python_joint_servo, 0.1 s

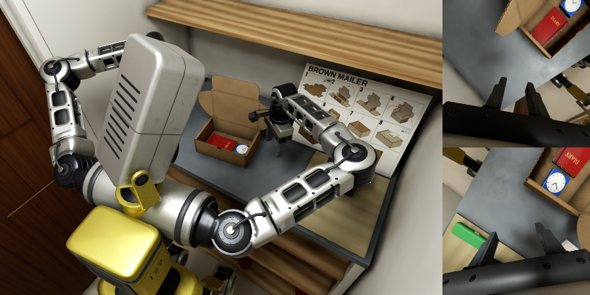R joints 110 43 -106 96 -72 86 -82, 459 -192 138, -4 5 -100, 74 67 1, 69. L joints 125 42 -109 94 -71 87 -13, 483 201 236, 17 -1 -99, -87 -48 -15, 36. Torso joints 378. Base. Camera -193 -334 838, 60 32 -73, 41 -91 -5
right.servo_j([1.922, 0.753, -1.843, 1.669, -1.257, 1.506, -1.435])
right.gripper.move(0.069)
left.servo_j([2.189, 0.730, -1.900, 1.641, -1.241, 1.525, -0.224])
left.gripper.move(0.036)
torso.move(0.378)
base.move(0.000, 0.000, 0.000)

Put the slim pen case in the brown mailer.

right.servo_j([1.906, 0.904, -1.824, 1.704, -1.242, 1.583, -1.773])
left.servo_j([2.190, 0.729, -1.900, 1.641, -1.241, 1.526, -0.224])
